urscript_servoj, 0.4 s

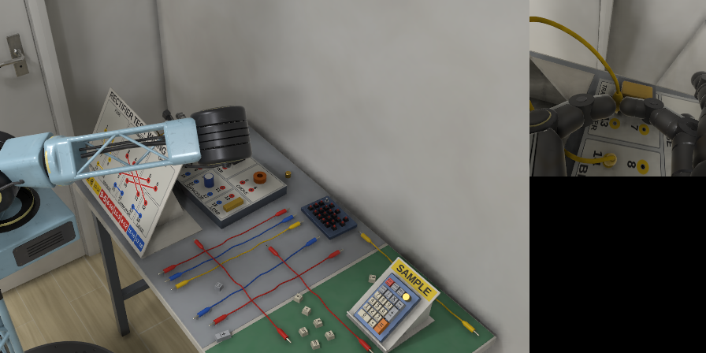R joints 43 76 54 114 13 21 -37, 616 242 85, -2 86 -51, 99 10 13, 3, tips 0 -14 158, 30 95 177, 0 12 161, -30 95 176. Torso joints 581. Base. Camera -204 -1207 1358, 49 58 -65, 76 -64 1
servoj([0.7526, 1.3311, 0.9351, 1.9943, 0.2212, 0.3720, -0.6403])
rq_move(250)
set_thumb([0.000, -0.014, 0.158])
set_index([0.030, 0.095, 0.177])
set_middle([0.000, 0.012, 0.161])
set_ring([-0.030, 0.095, 0.176])
set_torso([0.581])
set_base([0.000, 0.000, 0.0000])

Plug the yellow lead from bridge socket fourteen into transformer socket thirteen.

servoj([0.7554, 1.3426, 0.9332, 1.9907, 0.2186, 0.3692, -0.6453])
rq_move(255)
set_thumb([0.000, -0.003, 0.152])
set_index([0.030, 0.090, 0.178])
set_middle([0.000, -0.005, 0.150])
set_ring([-0.030, 0.089, 0.178])
set_base([0.000, 0.000, 0.0001])
